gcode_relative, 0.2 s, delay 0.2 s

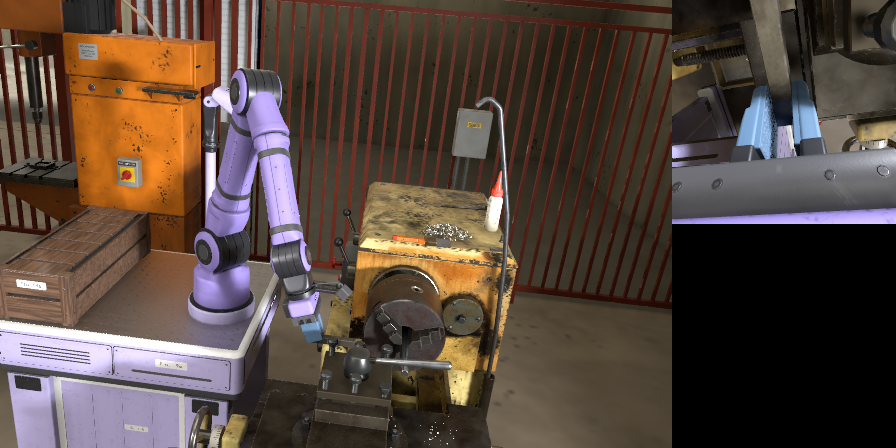R 541 -394 1107, 34 0 -94, 0 -100 0, 16. Camera 652 -1535 1810, -7 93 -35, 99 10 8

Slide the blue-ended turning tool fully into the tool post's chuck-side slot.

G91 G1 X0.1 Y-15.0 Z-11.5 A0.0 B-0.9 C0.0 S0.0
